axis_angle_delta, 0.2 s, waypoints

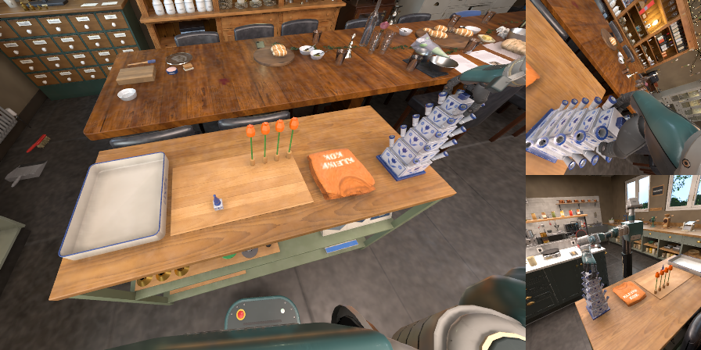R 594 -632 306, 14 -27 -95, 98 20 8, 65, tips 15 6 125, 23 86 126, 7 87 126, -10 41 63, -21 39 57. Base. Camera 126 -12 644, 59 -4 -81, -7 -100 0

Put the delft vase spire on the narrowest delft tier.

position: -0.1 0.5 4.7; gripper: 6.2; thumb: 0.0 0.3 0.0; index: 0.0 -0.2 0.0; middle: 0.0 -0.3 0.0; ring: 0.0 0.0 0.3; little: 0.0 0.0 0.2
base: 0.0 0.0 0.0
